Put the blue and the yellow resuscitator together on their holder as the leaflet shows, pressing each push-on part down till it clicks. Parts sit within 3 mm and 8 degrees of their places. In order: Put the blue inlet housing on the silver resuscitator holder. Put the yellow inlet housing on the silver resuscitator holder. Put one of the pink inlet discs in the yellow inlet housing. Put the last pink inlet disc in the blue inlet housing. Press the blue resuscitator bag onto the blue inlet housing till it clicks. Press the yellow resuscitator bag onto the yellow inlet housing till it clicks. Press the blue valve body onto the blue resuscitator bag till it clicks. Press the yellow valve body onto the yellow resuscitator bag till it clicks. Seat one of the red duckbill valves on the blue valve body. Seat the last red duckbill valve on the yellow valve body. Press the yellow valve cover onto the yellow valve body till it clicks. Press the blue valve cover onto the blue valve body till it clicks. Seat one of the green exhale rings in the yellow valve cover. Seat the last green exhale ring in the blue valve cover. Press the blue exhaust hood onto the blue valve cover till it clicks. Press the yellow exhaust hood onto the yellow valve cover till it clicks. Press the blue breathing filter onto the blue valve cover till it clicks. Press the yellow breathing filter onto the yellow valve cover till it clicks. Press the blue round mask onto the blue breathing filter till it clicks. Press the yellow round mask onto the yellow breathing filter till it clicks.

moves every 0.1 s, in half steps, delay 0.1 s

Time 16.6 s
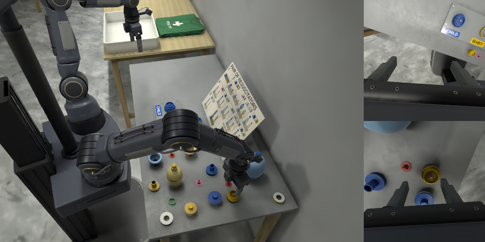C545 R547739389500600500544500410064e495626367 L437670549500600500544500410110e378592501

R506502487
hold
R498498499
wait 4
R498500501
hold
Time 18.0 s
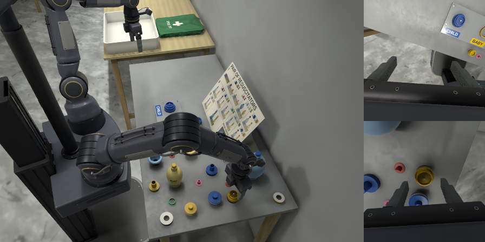C545 R548741387500600500544500410064e496627366 L437670549500600500544500410110e378592501

R498538499
R496540499
R498534499
R498524499
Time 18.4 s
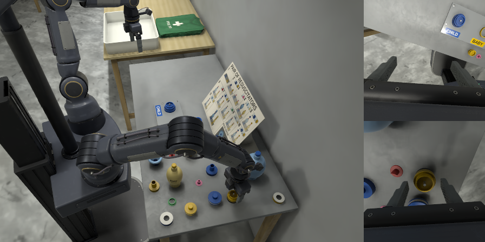C545 R548748387500600500544500410064e499632367 L437670549500600500544500410110e378592501

R500514500
hold
hold
R498498499500500500469
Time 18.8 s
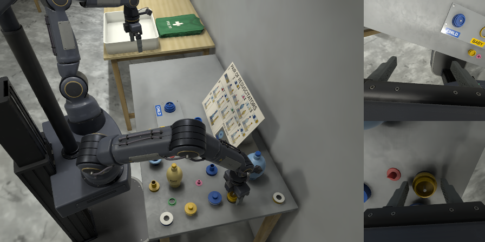C545 R548752387500600500544500410064e500634367 L437670549500600500544500410110e378592501

hold
hold
hold
hold
hold
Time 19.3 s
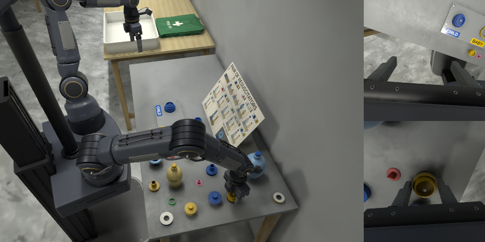C545 R548752387500600500544500410047e500634367 L437670549500600500544500410110e378592501

hold
hold
R498484499
R496470501
R490452514
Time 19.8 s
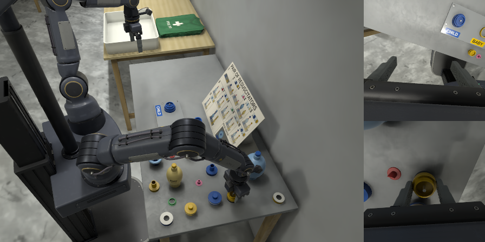C545 R548750387500600500544500410047e500634367 L437670549500600500544500410110e378592501

R480444528
R465440553500498500500
R450446571500496500500
R441458586e476460535
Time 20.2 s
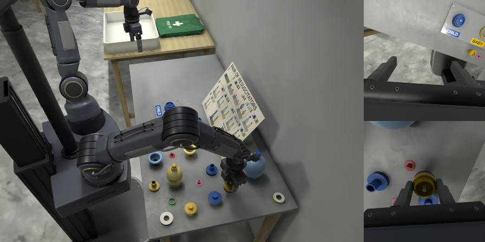C545 R543739395500600500545500411047e495625369 L437670549500600500544500410110e378592501

R438468591499496502500
R435478594499494502500
R434484596500494500500
R434488596500494500500
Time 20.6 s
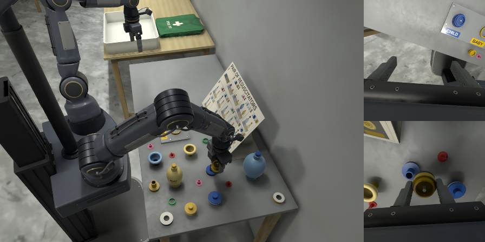C545 R530733414500600500548500412047e490617378 L437670550500600500544500410110e378592501

R435492594500494500500
R433492596500492500500
R433492596502492501500
R435490594502492501500
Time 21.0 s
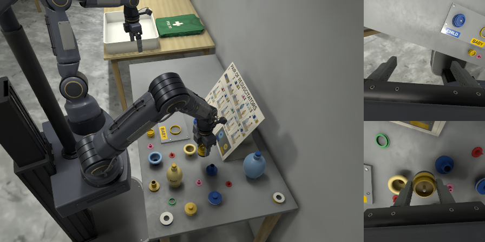C545 R517732434500600499552499415047e487614390 L437670550500600500544500410110e378592501

R435490594500492500500
R435494594500494500500
R437498593502496501500e487510563
R437504595502496501500e487516565
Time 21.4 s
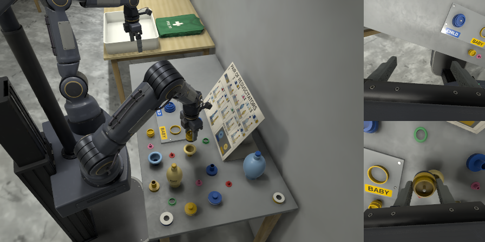C545 R503730454500600500556500417047e483613404 L437670550500600500544500410110e378592501

R437512593500496500500e484522572
R439526587500496500500
R446536577502496501500
R460544557
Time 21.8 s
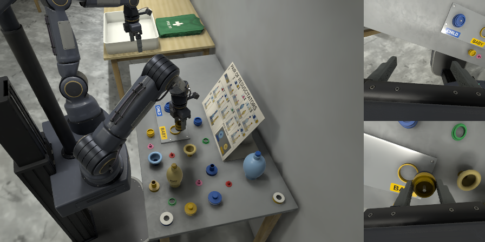C545 R490734473500600499559499419047e479618418 L437670550500600500544500410110e378591501

R474546536
R485540517
R495528505
hold
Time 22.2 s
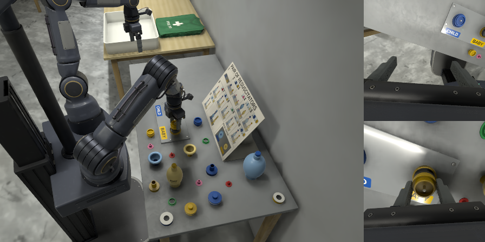C545 R485743480500600500559500419047e478625429 L437670550500600500544500410110e378591501

hold
hold
R499500498
hold
R499502498
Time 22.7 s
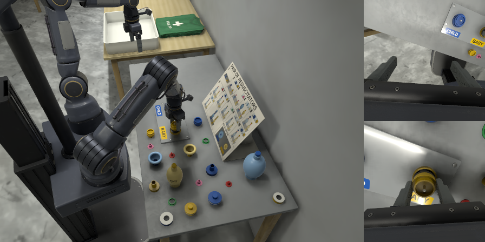C545 R485744480500600500559500419047e478626430 L437670550500600500544500410110e378591501

R499504498
R499506498
R501506498
R501506498
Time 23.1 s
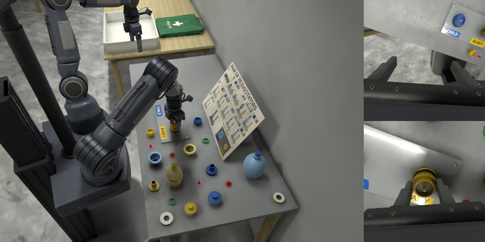C545 R485745480500600500559500419047e478627430 L437670550500600500544500410110e378591501

R499508498
R499512498
R499516498
hold
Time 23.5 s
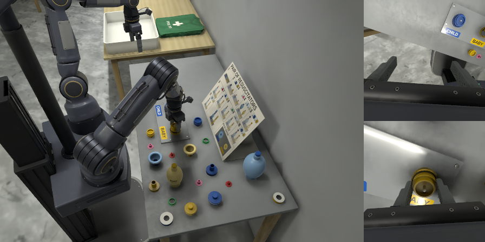C545 R485748480500600500559500419047e478628431 L437670550500600500544500410110e378591501

hold
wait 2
R500500500500500500514
hold
hold
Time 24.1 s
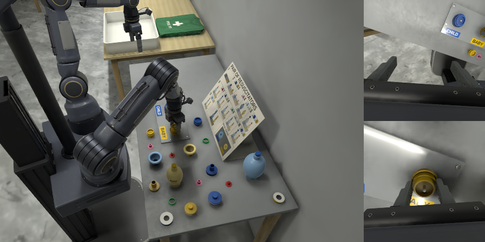C545 R485749480500600500559500419047e479629432 L437670550500600500544500410110e378591501

R499500498
hold
hold
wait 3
R501498496
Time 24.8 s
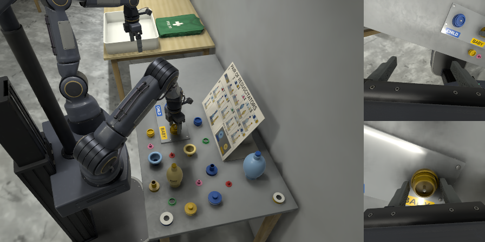C545 R485749480500600500559500419061e479629432 L437670550500600500544500410110e378591501

hold
hold
hold
R499486498
R499472498
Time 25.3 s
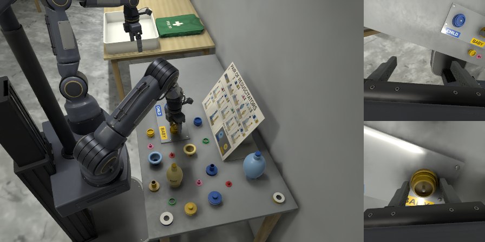C545 R486749480500600500559500419061e479629432 L437670550500600500544500410110e378591501

R499452498
R500438492
R506436479
R513446460500500500470
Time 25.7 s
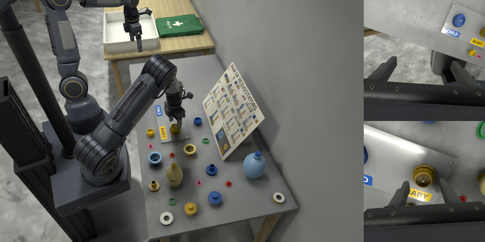C545 R486738479500600500559500419061e477623428 L437670550500600500544500410110e378591501

R522456435
R531466415
R536478400
R537490394
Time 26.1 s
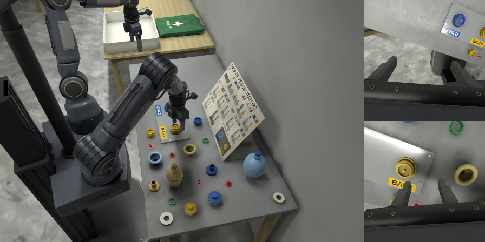C545 R491730465500600500559500419046e478614415 L437670550500600500544500410110e378591501

R538498392e517484424
R537504396e516490428
R537508394e514494433
R537512394e513496435
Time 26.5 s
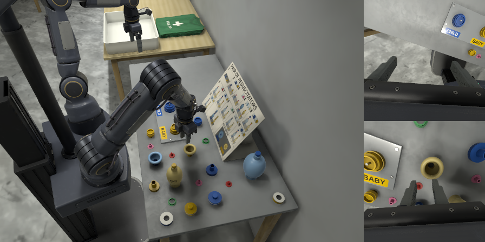C545 R499730443500600500559501419031e481610400 L437670550500600500544500410110e378592501

R538518392e515502438
R536526398e515508444
R535536402e519516451
R533542408e526524459
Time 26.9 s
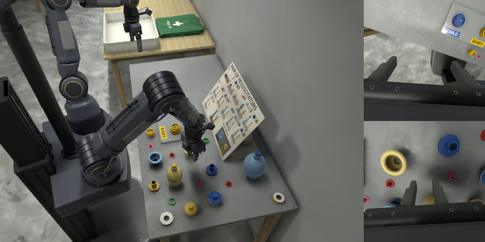C545 R507735422500600500559501419031e484610386 L437670550500600500544500410110e378592501

R527544422e525528468
R521542437e523528475
R513530458e519522484
R509518474e513514491
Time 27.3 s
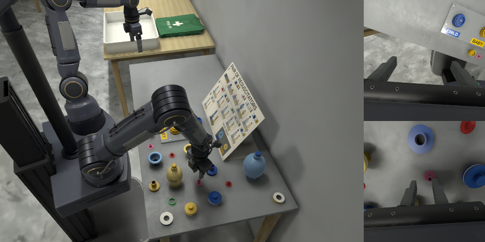C545 R513744407499600500559500419031e489615379 L437670550500600500544500410110e378592501

R503508488e507506498
Re502504501 L496500499
hold
hold
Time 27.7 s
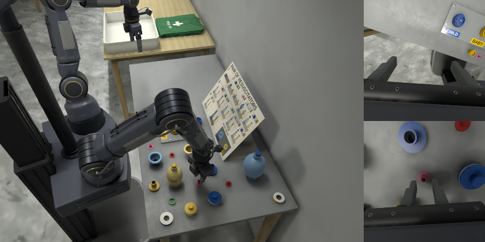C545 R514746404500600500559500419031e490617378 L437670550500600500544500410110e378591501

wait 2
R498506499
R498516499
R498526499
R498528499
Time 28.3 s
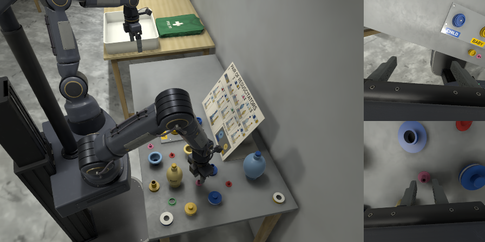C545 R513747405500600500559500419031e491618378 L437670550500600500544500410110e378592501

R498522499
R498514499
R500506500
hold
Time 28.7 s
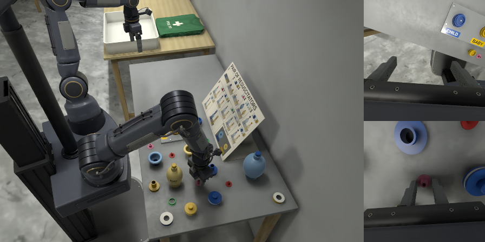C545 R513752405500600500559500419031e494621380 L437670550500600500544500410110e378592501

hold
R499498498500500500470
hold
hold
R498500499
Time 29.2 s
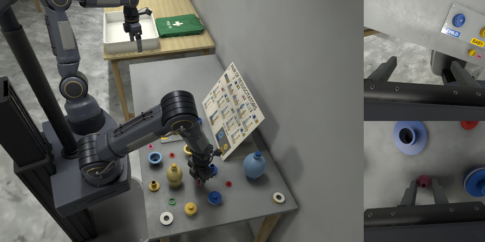C545 R514752404500600500559500419028e494622380 L437670550500600500544500410110e378592501

hold
hold
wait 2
R498488499
R498474501
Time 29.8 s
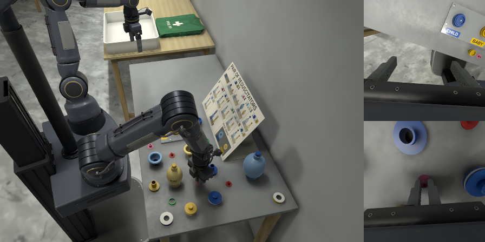C545 R513752404500600500559500419013e494622381 L437670550500600500544500410110e378592501

R494454513
R488442528
R480436551
R472440571
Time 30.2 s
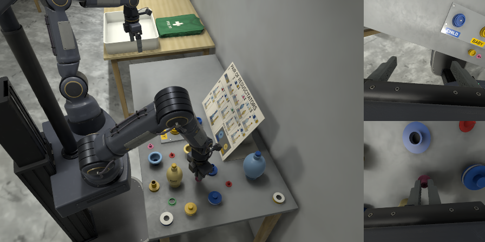C545 R512744407500600500559500419013e489616379 L437670549500600500544500410110e378592501

R466448588
R462458593
R464468596
R463474598e488498553
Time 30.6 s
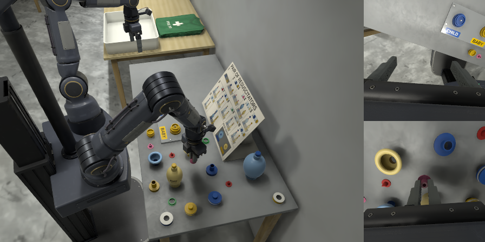C545 R506733424500600500559500419013e483610387 L437670550500600500544500410110e378592501

R463476600e490500553
R463476598e489502555
R462478602e488506561
R461486597e487512563
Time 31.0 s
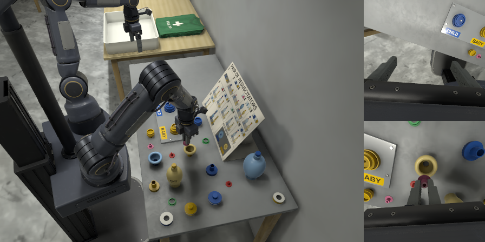C545 R498728445500600500559500419013e480609399 L437670550500600500544500410110e378592501

R461494599e488518567
R463502598e489524572
R465516592e492532575
R470528581e493538571
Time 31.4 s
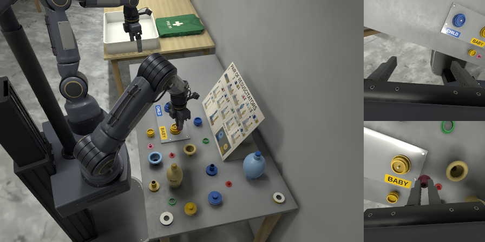C545 R491727466500600500559500419013e478612412 L437670550500600500544500410110e378592501

R478540558e497538557
R484544535e501536544
R494536515e503526526
R497522503e505516514
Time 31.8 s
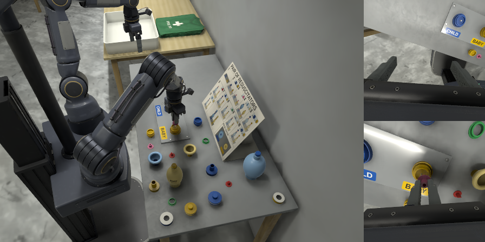C545 R486735479500600500559500419013e477620425 L436670550500600500544500410110e378592501

R500510500e502508507
Re501504502
hold
hold
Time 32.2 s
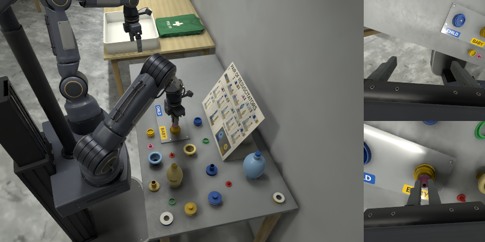C545 R485738480500600500559500419013e477622427 L436670550500600500544500410110e378592501

R499502498
R498506499
R498506499
R501506498
R501506498
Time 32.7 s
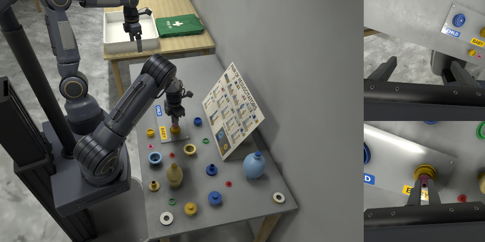C545 R485739480500600500559500419013e477623427 L436670550500600500544500410110e378592501

R501508498
R499512498
R499518498
R499516498
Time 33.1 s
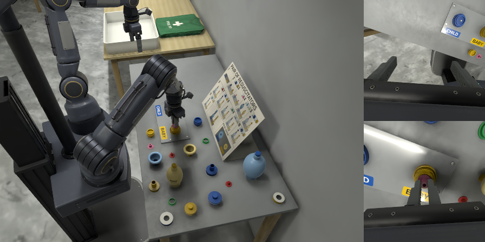C545 R485741480500600500559500419013e477624428 L436670550500600500544500410110e378592501

R501510498
hold
hold
R499500498501500498514
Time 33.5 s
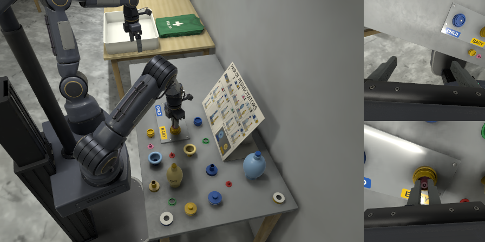C545 R485743480500600500559500419013e478625429 L436670550500600500544500410110e378592501

hold
hold
hold
hold
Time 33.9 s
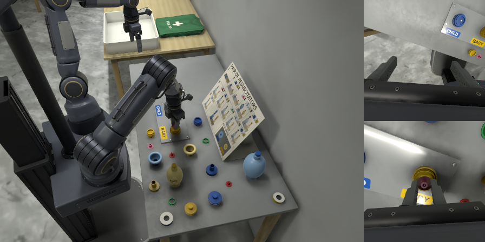C545 R485744480500600500559500419027e477625430 L436670550500600500544500410110e378592501

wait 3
R499486498 L502506486500502500460
R501472496 L503518472500502500460
R506456491 L507534450500506500460
R517444484500500500511 L512550433501510498500
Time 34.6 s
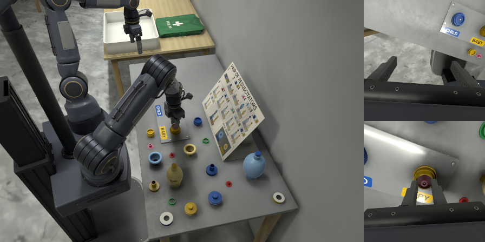C545 R485741480500600500559500419027e477624428 L437672547500600500544500410110e378592501

R537438471 L516562417501514498460
R555440457501502498500 L516568411500516500460
R571448445501504498500 L517572407500520500463
R579456439503504497500 L517574407500524500500
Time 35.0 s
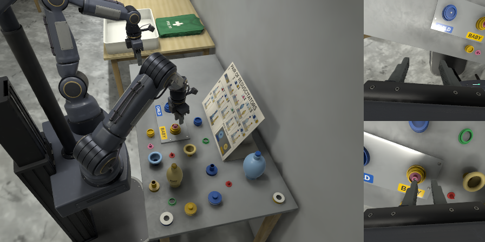C545 R492729475501600501559500419027e478617419 L440684532500600500535500406053e377591500

R584464436503504497500e524488434 L514572409500526500500
R584470436504504495500e523492438 L514572409500526500500
R584476436504506495500 L516568411501526498500
R586478434504506493500 L516570409498526499500
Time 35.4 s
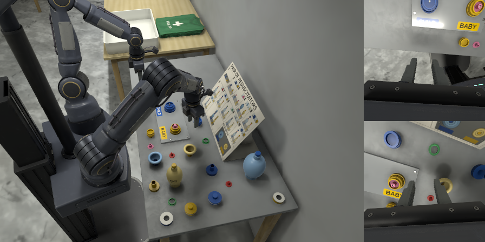C545 R510721462504600503556500417038e482613406 L444700513500600500518500402030e385591500

R586480436504508493500 L516568409498526499500
R586480436504508493500 L516570409500526500500
R586480434504508493500 L514570409501524498500e598518467
R586480434504508493500 L515570407499522498500
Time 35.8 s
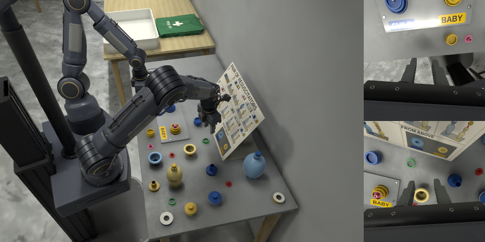C545 R528717449508600505552500415038e485613395 L447715495500600500499500400030e401593499

R586480436502506492500 L516568409498518499500
R586480436502506492500 L516568409500516500500
R583482438504506495500 L515568413501514498500
R584480436504504495500 L513568412499514498500
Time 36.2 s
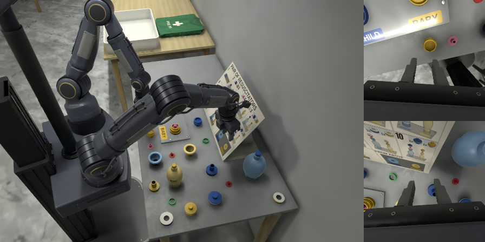C545 R546713436513599507548500412038e488615387 L451730476500600500485500401030e423599487

R586482436502504494500 L513560421498510499500
R578484440 L511548437500506500500
R570486447501502496500 L506534456500504500500
R555488457 L503520474
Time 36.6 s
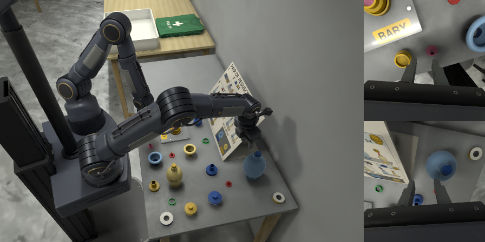C545 R564710423516598508546500411038e493620382 L454743459500600501478500402030e437608470

R537490471501502498500 L501508488498502499500
R521494485
R510496494
hold
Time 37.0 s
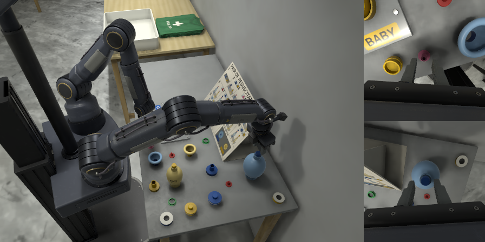C545 R573708416517598509545500410038e496624380 L455746456500600500476500403030e440611467

hold
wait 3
R495496503
L498498501
hold
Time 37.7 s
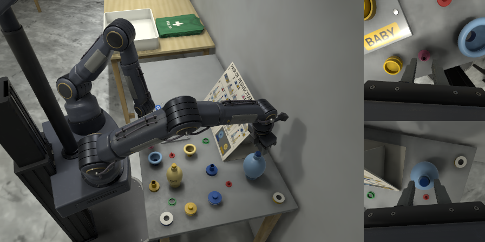C545 R574708416518598509544500410038e496625380 L455746456500600500476500403030e440611467

hold
hold
L499508502
R498498501 L499516502501500498500
L498524501
